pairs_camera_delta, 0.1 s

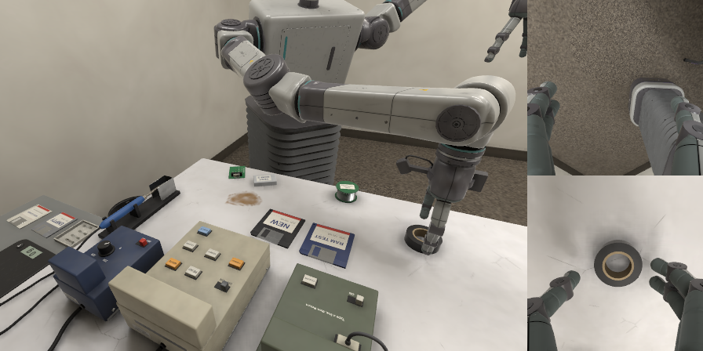R 315 100 503, 4 86 51, 51 -46 73, 82, tips 0 -50 146, 12 48 147, -12 48 147. L 672 -331 725, 3 86 52, -94 20 -26, 126, tips 0 75 145, 12 -74 147, -12 -74 147. Camera 1138, -4 -86 -51

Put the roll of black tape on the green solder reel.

R: position x=-1 y=+5 z=+8 rotation rx=+0.0 ry=+0.1 rz=+0.0 grip=-2 thumb thumb_x=+0 thumb_y=+1 thumb_z=+0 index index_x=+0 index_y=+0 index_z=+0 middle middle_x=+0 middle_y=+0 middle_z=+0 | L: position x=+0 y=+0 z=+0 rotation rx=+0.0 ry=+0.0 rz=-0.1
